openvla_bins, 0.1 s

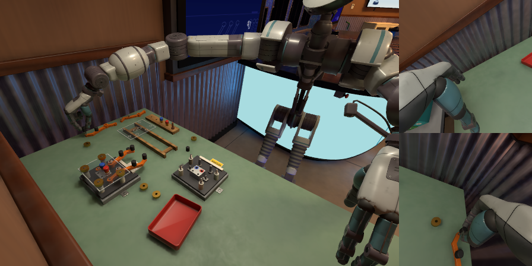R -568 -31 971, -3 83 56, -89 23 -39, 3, tips 21 40 153, 24 72 155, 9 56 79. L 297 182 392, -5 83 56, 55 -45 71, 119, tips 21 14 152, 30 -130 154, 6 -130 154. Base. Camera 600, 4 -83 -56

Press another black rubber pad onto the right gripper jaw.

128 128 129 127 128 128 0 128 128 128 128 128 128 128 128 128 128 128 128 128 128 128 255 128 128 128 128 128 128 128 128 128 128 128 128
